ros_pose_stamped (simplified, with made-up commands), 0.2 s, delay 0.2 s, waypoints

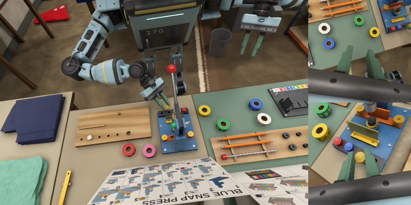R 506 -53 74, 58 49 -65, 63 -77 -2, 20. L 447 274 283, 46 -24 -85, -46 -89 0, 28. Base. Camera 900 -88 734, -54 -2 -84, 10 99 -9
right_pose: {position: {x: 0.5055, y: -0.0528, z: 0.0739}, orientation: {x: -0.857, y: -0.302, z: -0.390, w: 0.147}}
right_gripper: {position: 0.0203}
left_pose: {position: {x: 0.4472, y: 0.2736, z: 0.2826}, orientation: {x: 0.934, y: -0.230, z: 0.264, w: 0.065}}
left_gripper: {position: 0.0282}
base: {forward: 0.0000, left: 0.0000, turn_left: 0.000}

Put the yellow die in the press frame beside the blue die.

right_pose: {position: {x: 0.5187, y: -0.0422, z: 0.0619}, orientation: {x: -0.855, y: -0.307, z: -0.393, w: 0.145}}
right_gripper: {position: 0.0113}
left_pose: {position: {x: 0.4475, y: 0.2748, z: 0.2826}, orientation: {x: 0.934, y: -0.230, z: 0.264, w: 0.065}}
base: {forward: 0.0009, left: 0.0000, turn_left: 0.000}
